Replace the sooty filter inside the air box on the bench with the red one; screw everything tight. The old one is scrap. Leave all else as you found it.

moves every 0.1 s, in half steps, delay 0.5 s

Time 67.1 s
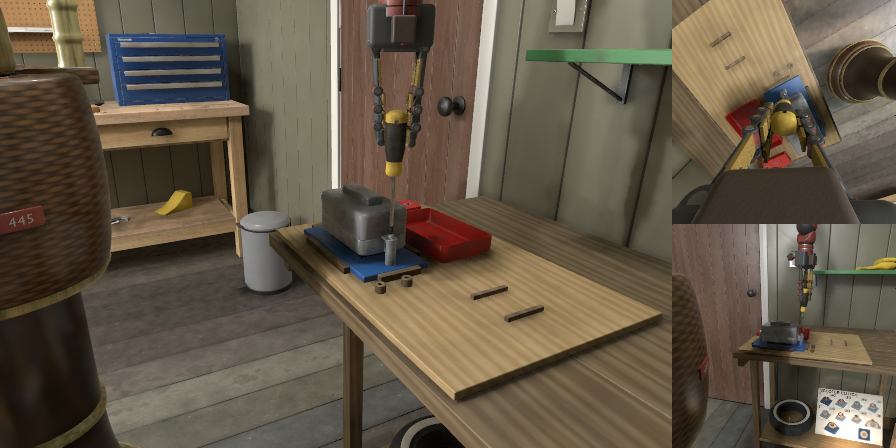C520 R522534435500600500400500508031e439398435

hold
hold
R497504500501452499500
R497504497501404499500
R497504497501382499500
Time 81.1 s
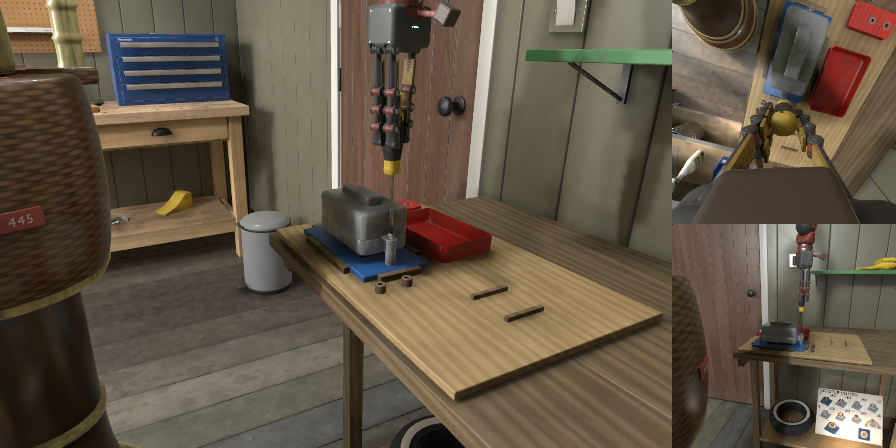C520 R522534437499600501570500572031e440399435

R505520439514608495500
R503520441514608495500
R502520442514606495500
R503518441512606492500
R503518441509602492500
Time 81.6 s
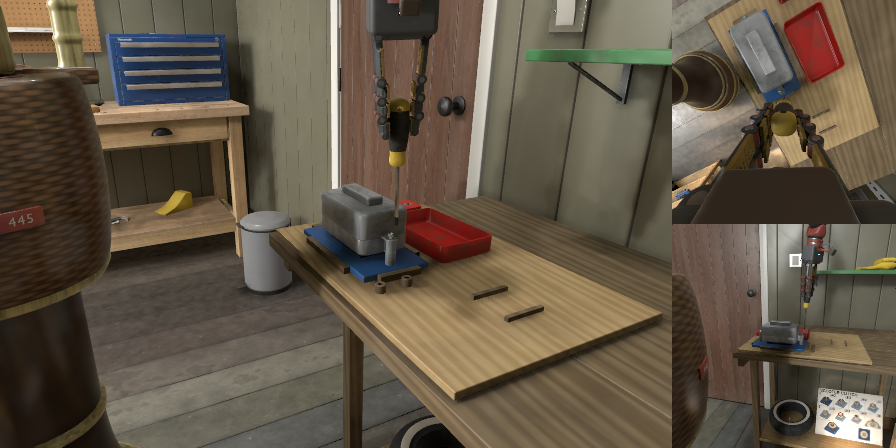C520 R523530428505599513600496495031e437395428

R503514452505584490500
R502510463499564490500
R500508470495554491500
R499506472496550493500
R500506473496548493500
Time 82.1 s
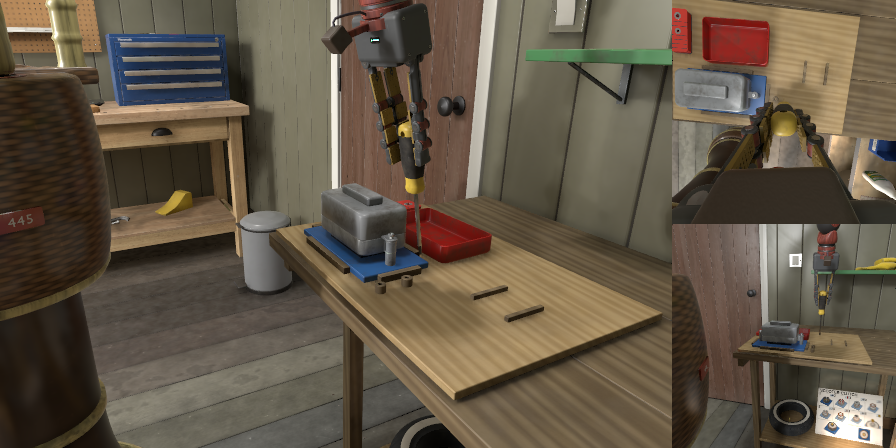C520 R525537412524596511549498413031e435395419

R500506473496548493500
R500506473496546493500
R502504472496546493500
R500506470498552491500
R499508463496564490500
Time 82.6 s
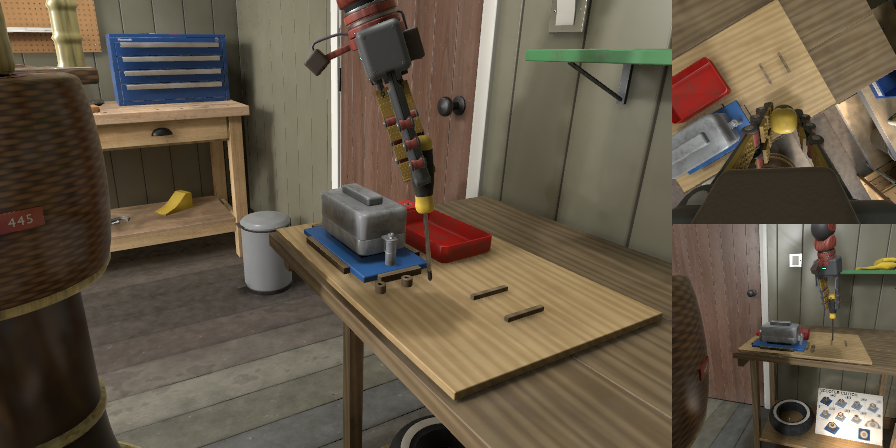C520 R526540402533594494494496400031e435395419

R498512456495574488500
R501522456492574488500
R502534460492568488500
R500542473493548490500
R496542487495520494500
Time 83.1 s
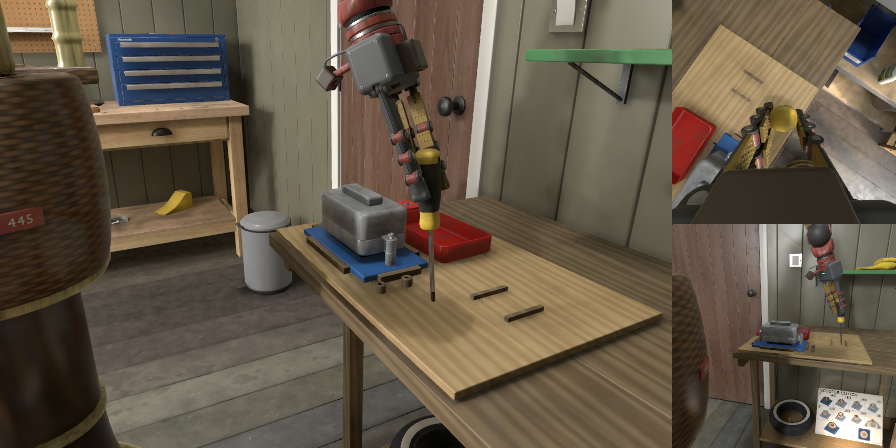C520 R527543394533592477449496414031e434400421

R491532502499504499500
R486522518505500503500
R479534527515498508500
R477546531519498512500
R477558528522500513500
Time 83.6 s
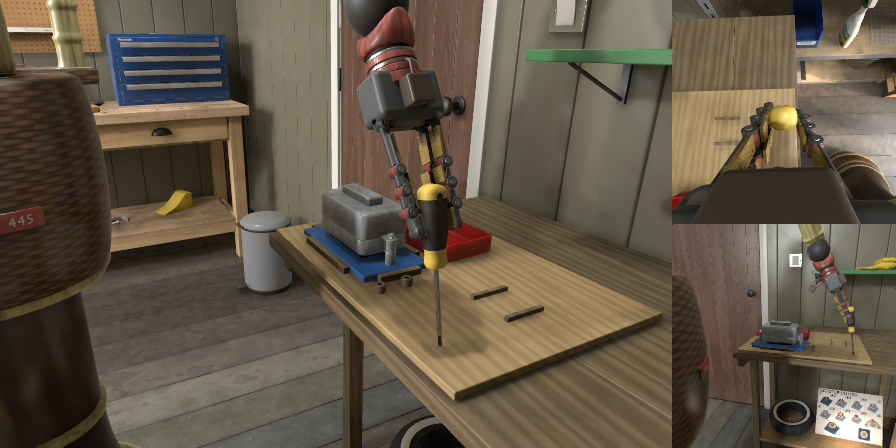C520 R528553385522587457411500454031e438415424

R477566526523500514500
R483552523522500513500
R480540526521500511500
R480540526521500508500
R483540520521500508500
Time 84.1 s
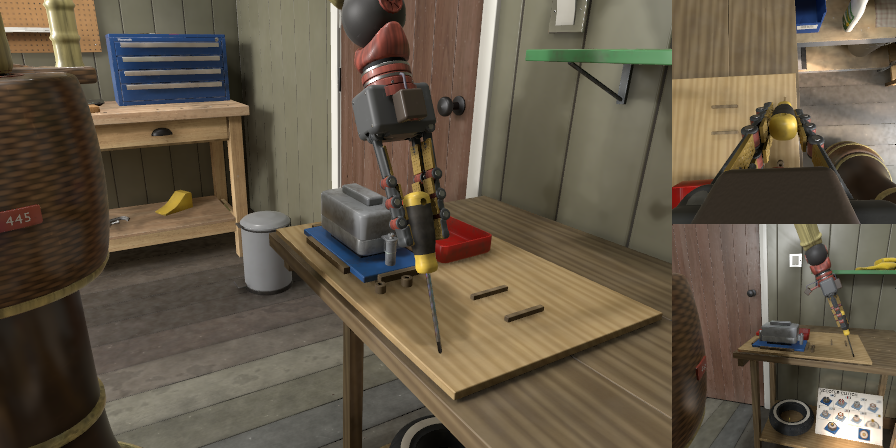C520 R525558391519591464411500455031e441418424

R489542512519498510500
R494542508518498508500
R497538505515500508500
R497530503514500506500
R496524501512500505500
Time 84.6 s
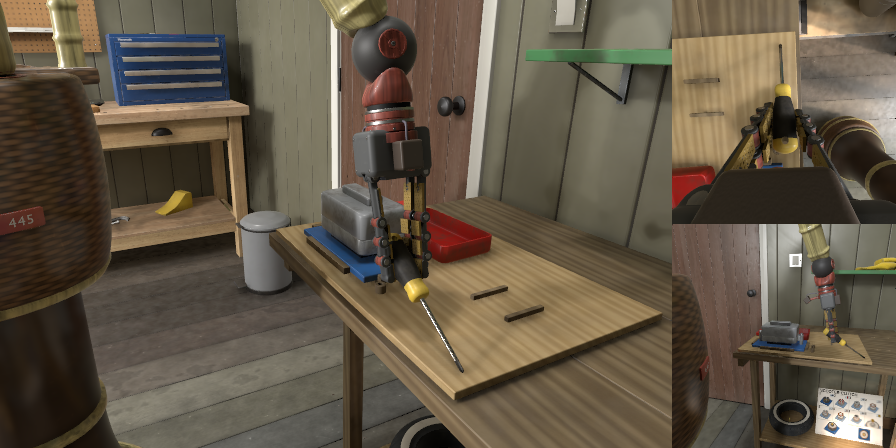C520 R521573397509598482411500455031e447423421

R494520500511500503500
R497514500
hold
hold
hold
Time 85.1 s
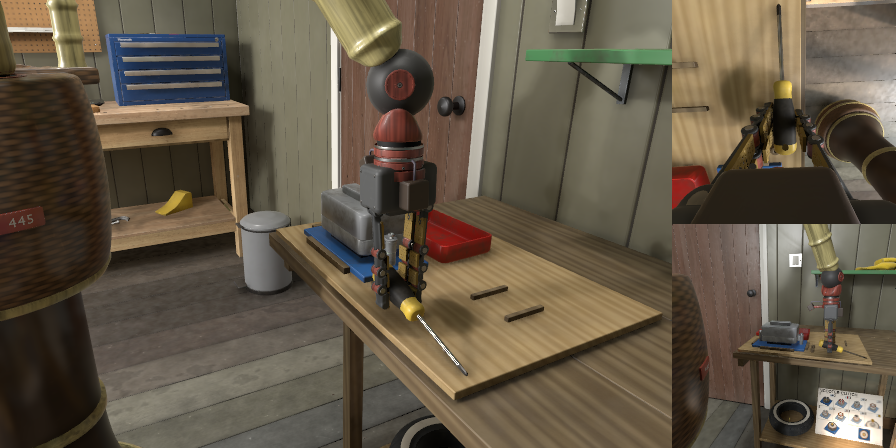C520 R520584399501600496411499455031e452433416

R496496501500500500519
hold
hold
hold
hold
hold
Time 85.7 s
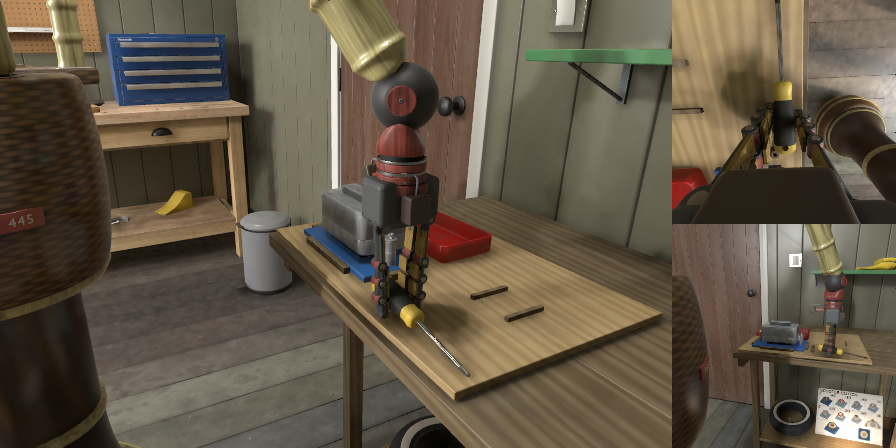C520 R520587399500600500411500455031e453437414

hold
hold
hold
hold
R496464498
R496430501
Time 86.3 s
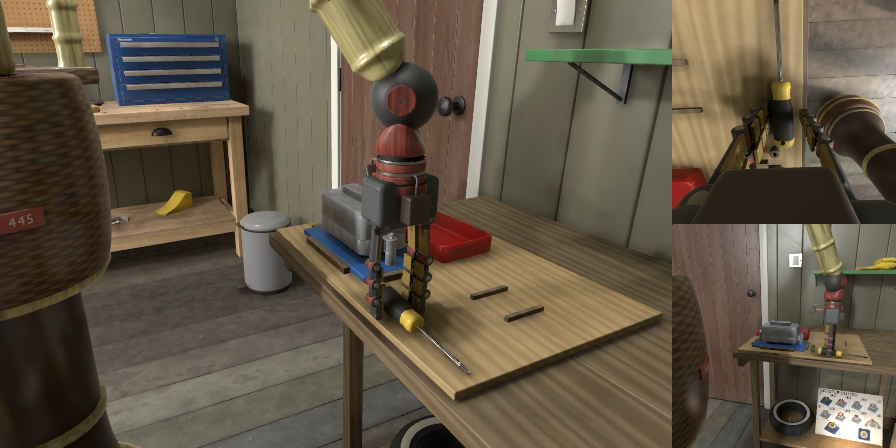C520 R520587399500600500411500455050e453437414

R501404516
R498400537501500501500
R499402559
R499412576
R497422586
R493430592
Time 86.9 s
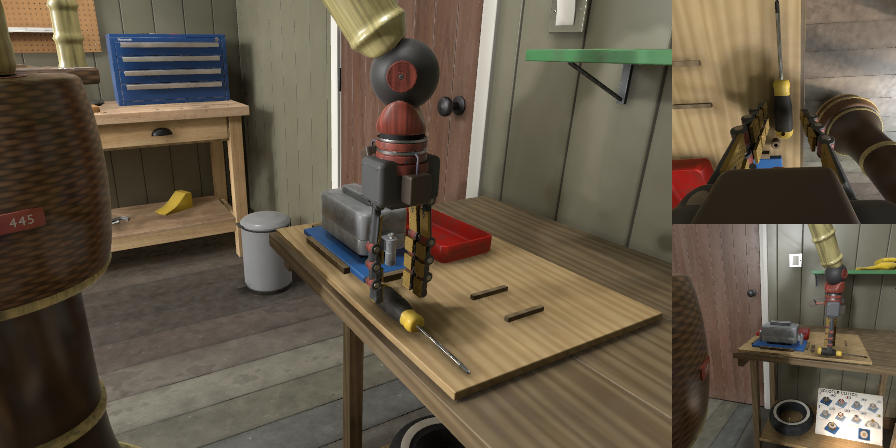C520 R520578399500600500411500455050e452431414

R484446600
R476466605
R470484607
R469492606
R469496595
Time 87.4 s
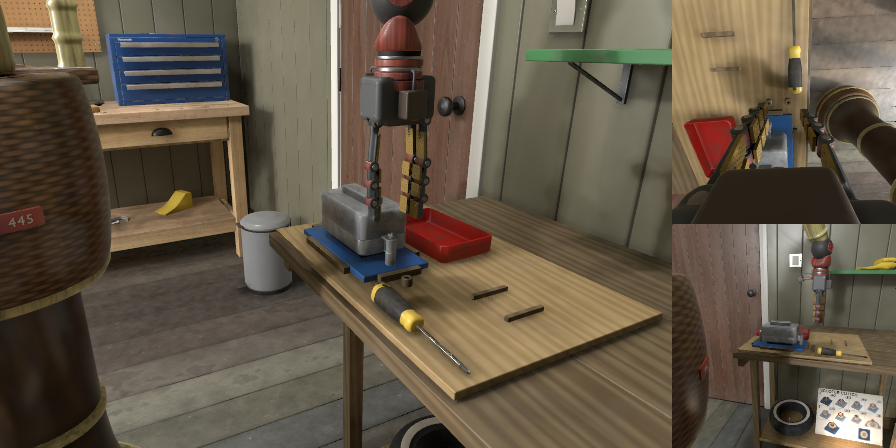C520 R520555418500600500411500455050e445413424

R473496581
R478496563
R483494547
R489496526
hold
